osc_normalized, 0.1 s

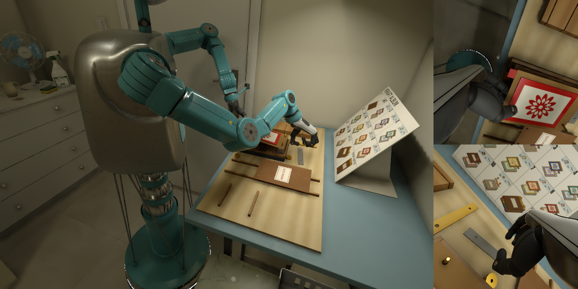R 622 -102 60, -1 0 -100, 88 -48 -1, 13, tips 17 27 107, 18 67 108, 6 43 74. L 431 54 96, 39 -81 -44, 25 -37 90, 17, tips 16 -31 124, 21 -64 125, 3 -63 125. Base. Camera 111 -770 540, 18 83 -52, 98 -22 -1

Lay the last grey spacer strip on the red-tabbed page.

[0.003, 0.000, -0.039, 0.000, 0.000, 0.000, 0.73, 0.000, 0.000, 0.000, 0.000, 0.000, 0.000, 0.000, 0.000, 0.000, -0.030, 0.022, -0.001, 0.000, 0.000, 0.000, 0.66, 0.000, 0.000, 0.000, 0.000, 0.000, 0.000, 0.000, 0.000, 0.000, 0.000, 0.000, 0.000]
